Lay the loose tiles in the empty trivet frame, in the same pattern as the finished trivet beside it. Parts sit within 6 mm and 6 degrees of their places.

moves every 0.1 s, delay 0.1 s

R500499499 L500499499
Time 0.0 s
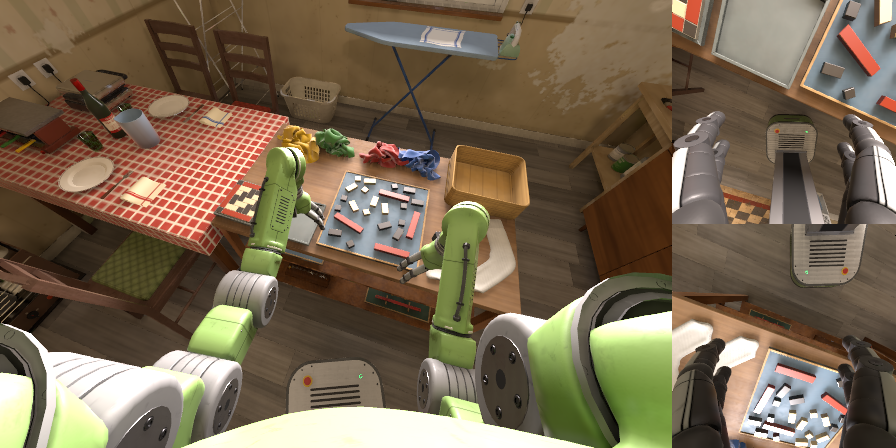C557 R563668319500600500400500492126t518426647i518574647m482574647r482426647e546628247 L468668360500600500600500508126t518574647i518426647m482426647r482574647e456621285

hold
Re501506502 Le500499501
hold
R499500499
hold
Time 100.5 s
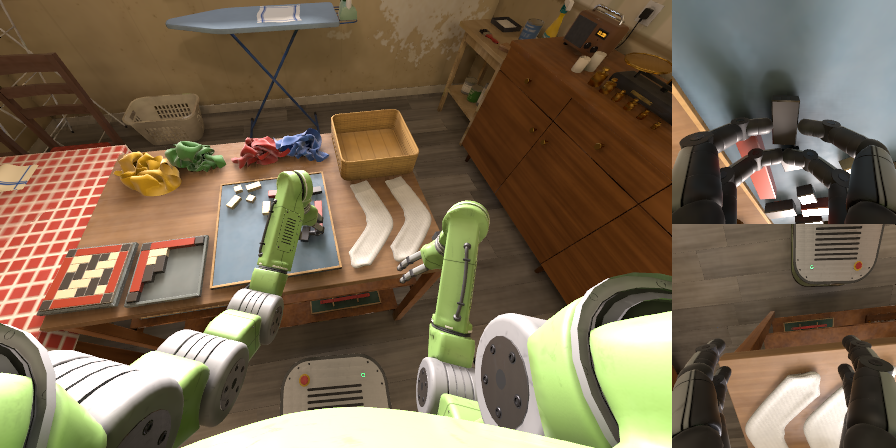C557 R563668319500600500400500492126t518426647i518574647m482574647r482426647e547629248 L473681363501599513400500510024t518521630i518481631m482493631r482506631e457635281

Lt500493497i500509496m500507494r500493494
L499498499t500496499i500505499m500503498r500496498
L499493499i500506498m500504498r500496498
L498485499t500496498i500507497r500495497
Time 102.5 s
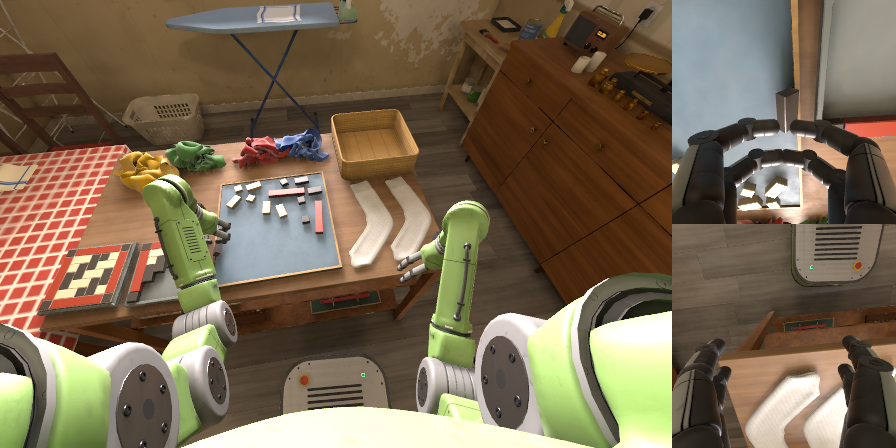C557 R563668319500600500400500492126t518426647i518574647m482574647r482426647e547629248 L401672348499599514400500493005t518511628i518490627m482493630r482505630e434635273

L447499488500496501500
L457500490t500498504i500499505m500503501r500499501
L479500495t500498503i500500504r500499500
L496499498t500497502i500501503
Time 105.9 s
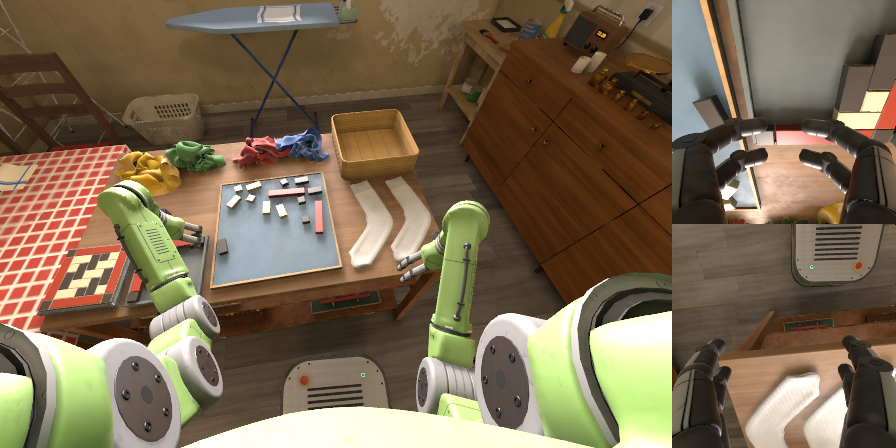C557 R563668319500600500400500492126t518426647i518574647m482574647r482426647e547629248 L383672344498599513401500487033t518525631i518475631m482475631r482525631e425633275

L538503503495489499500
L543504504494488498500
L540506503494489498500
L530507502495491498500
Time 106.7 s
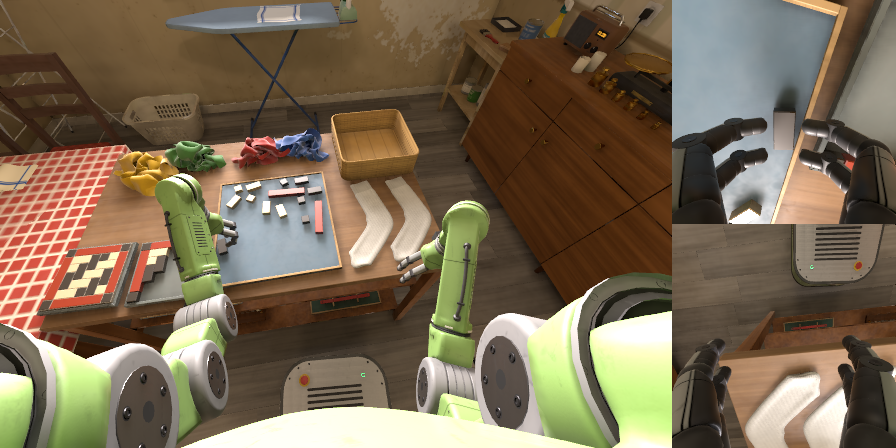C557 R563668319500600500400500492126t518426647i518574647m482574647r482426647e547629247 L406677346500600500407500463033t518525631i518475631m482475631r482525631e434634276

hold
hold
L500504500
L500508500i500501500m500501500
L500509500500500500500t500498499i500504498m500504498r500496498
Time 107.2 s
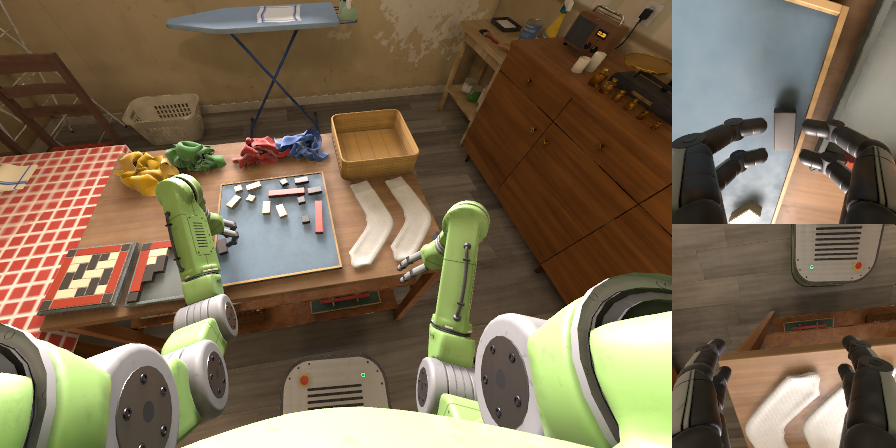C557 R563668319500600500400500492126t518426647i518574647m482574647r482426647e547629248 L406678346500600500407500463033t518525631i518475631m482475631r482525631e434634276

L500507499t500498500i500502500m500503500r500498500
L500504499500500500500t500495500i500505500m500505500r500495500
Li500504501m500504501r500496501
Lt500497500i500505500m500505500r500495500
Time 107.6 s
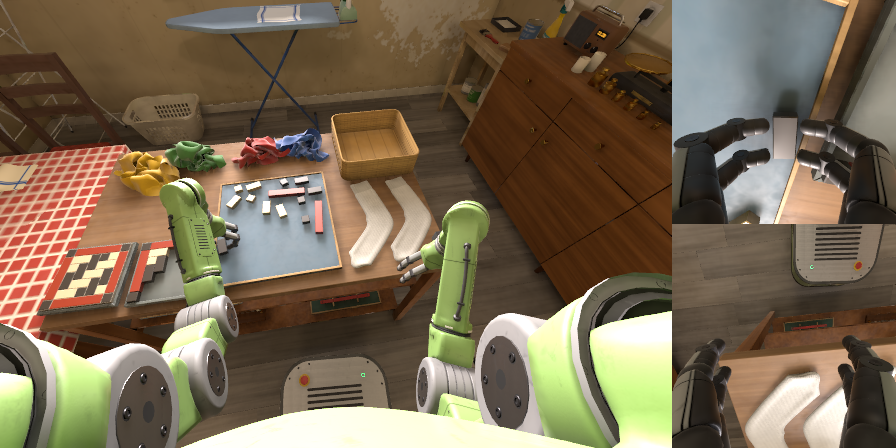C557 R563668319500600500400500492126t518426647i518574647m482574647r482426647e547629248 L406681346500600500407500463028t518522630i518478630m482478631r482522630e434635276

Lt500497500i500505500m500505500r500495500
Lt500497500i500505500m500505500r500499500
L500500499t500501500i500501500m500501500
Lt500499499i500504498m500504498r500496498
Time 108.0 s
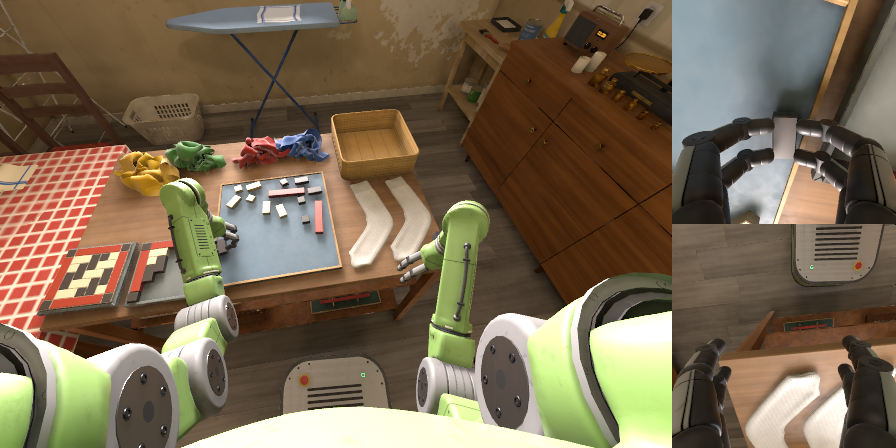C557 R563668319500600500400500492126t518426647i518574647m482574647r482426647e547629248 L406681346500600500407500462020t518519631i518483631m482483631r482519631e434635276

Lt500498498i500505497m500505497r500494497
L500500499
L500493499t500497498i500506497m500506497r500493497
L499486499m500507497r500492497
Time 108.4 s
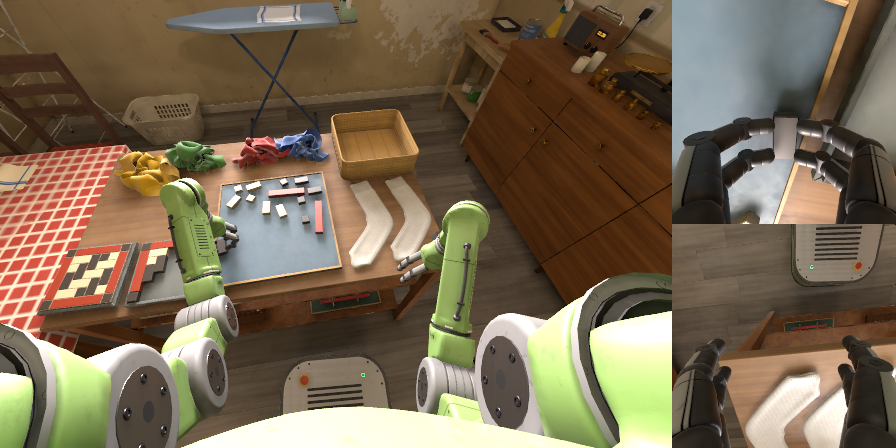C557 R563668319500600500400500492126t518426647i518574647m482574647r482426647e547629248 L406681346500600500407500462020t518519630i518483631m482483631r482519631e434635276

L494479498500501500500t500496498i500507496m500508496r500491496
L487478496500503500500i500508496m500509496
L478485493500505500500t500495497i500509495m500510495r500490495
L470493491500506500500
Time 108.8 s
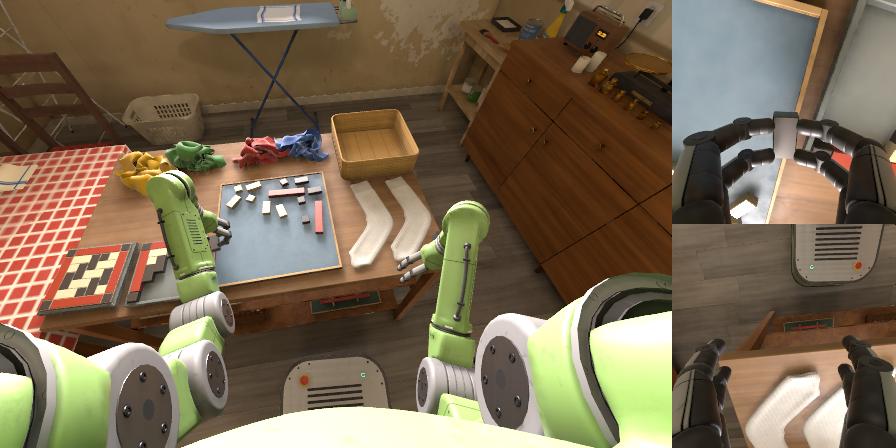C557 R563668319500600500400500492126t518426647i518574647m482574647r482426647e547629248 L402673345500600500406500465020t518519630i518483631m482483631r482519631e432633277

L463497490500506500500
L460499489500506500500
L459499488500506500500
L460499488500506501500
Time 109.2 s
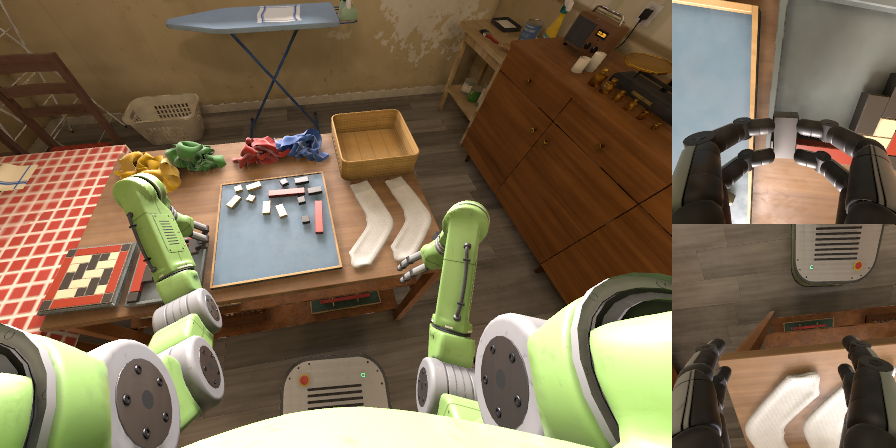C557 R563668319500600500400500492126t518426647i518574647m482574647r482426647e547629248 L386672341501600500403501474020t518519630i518483631m482483631r482519631e426631278

L465499489500505501500
L471500491500505501500
L481501494500504500500
L489500496500503500500
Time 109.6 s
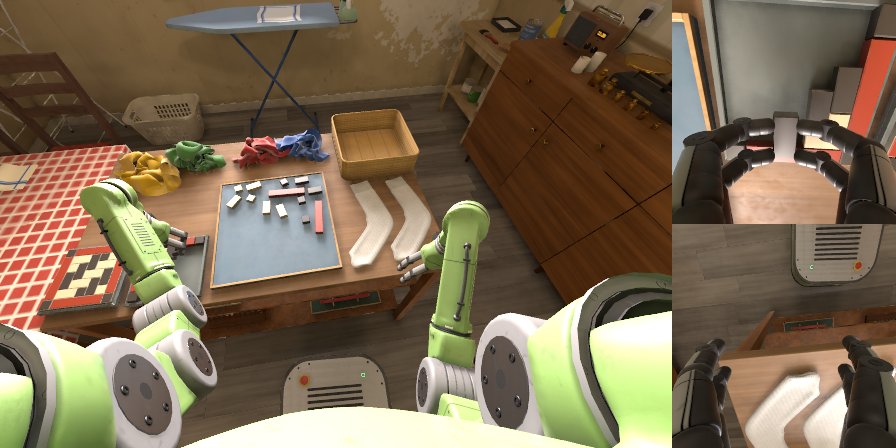C557 R563668319500600500400500492126t518426647i518574647m482574647r482426647e547629248 L372673337501600500402500482020t518519630i518483631m482483631r482519631e419628278

L495499498
L499498499500500501500
L501499499
hold
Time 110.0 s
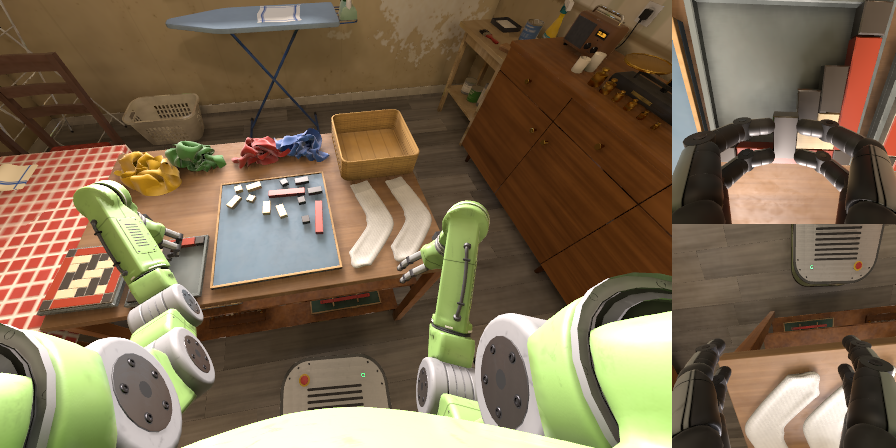C557 R563668319500600500400500492126t518426647i518574647m482574647r482426647e547629248 L370673336500600499401500483020t518519630i518483631m482483631r482519631e417627278

hold
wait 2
L502501500
L502504500
L502506500
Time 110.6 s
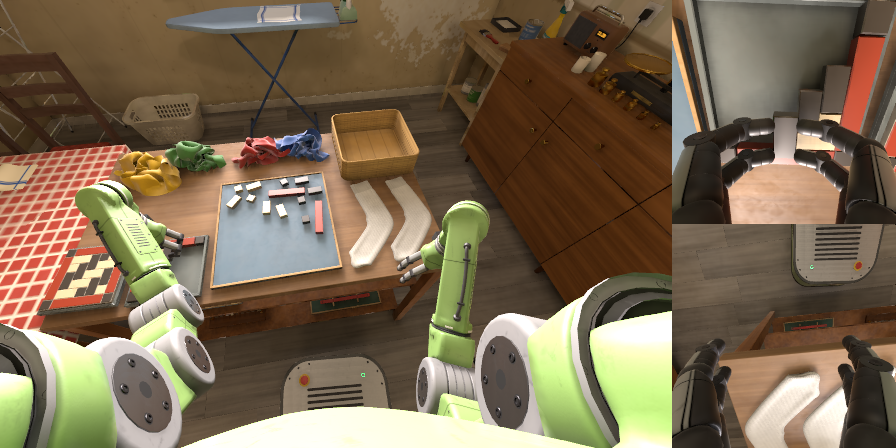C557 R563668319500600500400500492126t518426647i518574647m482574647r482426647e547629248 L370674336500600499401500483020t518519630i518483631m482483631r482519631e417627278

L501507499
L501507499
L500505499501500500500
L499503500
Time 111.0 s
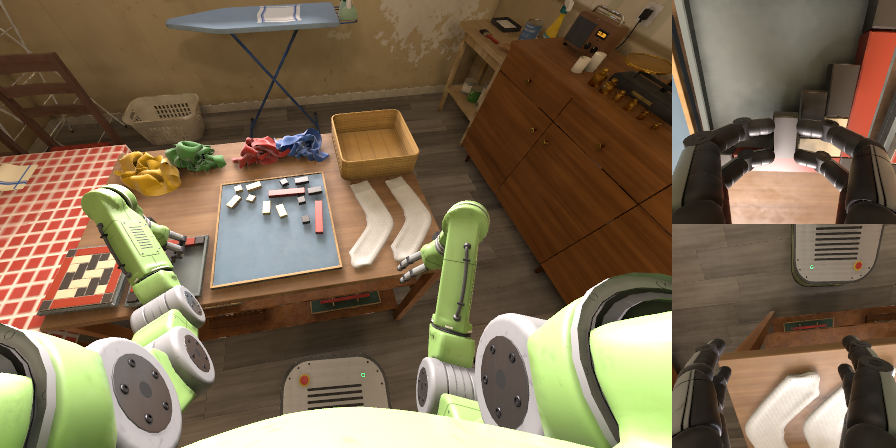C557 R563668319500600500400500492126t518426647i518574647m482574647r482426647e547629248 L370677337500600500401500483020t518519630i518483631m482483631r482519631e418628278

L497501501t500496498i500507497m500507496r500492496
L498500500t500499500i500502499m500503499r500497499
Lt500501500i500499500m500499500r500501500
Lt500502500
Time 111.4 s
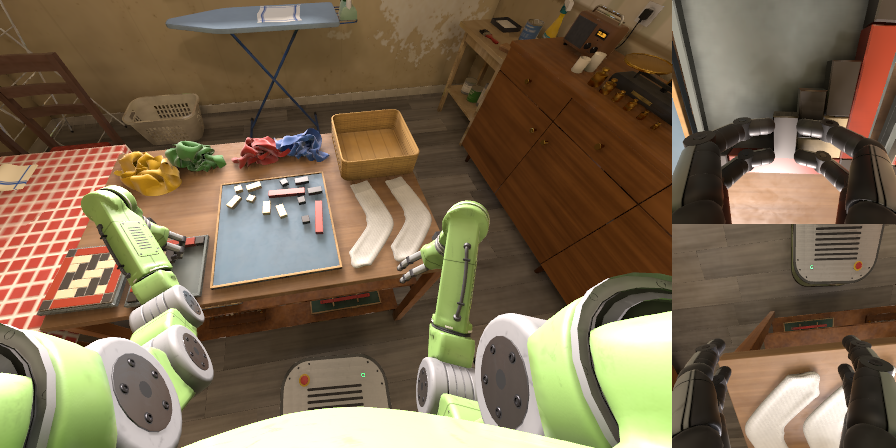C557 R563668319500600500400500492126t518426647i518574647m482574647r482426647e547629248 L369678337500600500401500483020t518520630i518483631m482483631r482519631e417628278

L500499499t500503500i500497500m500497500r500502500
Lt500503500i500494500m500494500r500504500
Li500495500m500495500
L501499500
